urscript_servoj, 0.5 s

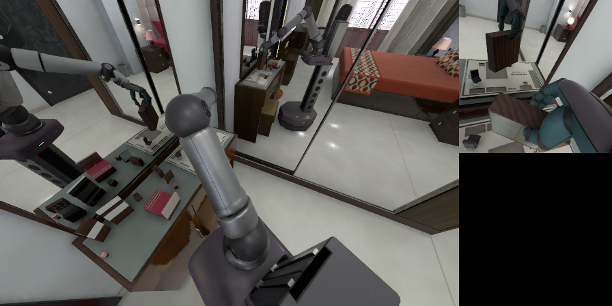R joints 0 41 -36 77 73 46 -50, 697 -144 265, 15 30 -94, 98 -17 10, 32, tips 14 22 124, 24 69 126, 6 70 125, -10 43 56, -22 42 51. Torso joints 669. Base. Head -38 48. Camera 6 105 775, 53 -41 -75, -61 -79 0
servoj([-0.0006, 0.7213, -0.6271, 1.3465, 1.2763, 0.8048, -0.8711])
rq_move(169)
set_thumb([0.014, 0.022, 0.124])
set_index([0.024, 0.069, 0.126])
set_middle([0.006, 0.070, 0.125])
set_ring([-0.010, 0.043, 0.056])
set_little([-0.022, 0.042, 0.051])
set_torso([0.669])
set_base([0.000, 0.000, 0.0000])
set_head([-0.6567, 0.8430])

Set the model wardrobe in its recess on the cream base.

servoj([-0.0349, 0.8984, -0.7760, 1.1867, 1.2187, 0.5994, -0.4015])
rq_move(208)
set_thumb([0.017, 0.046, 0.118])
set_index([0.022, 0.056, 0.123])
set_middle([0.006, 0.058, 0.121])
set_base([0.000, 0.000, 0.0002])
set_head([-0.6550, 0.8427])
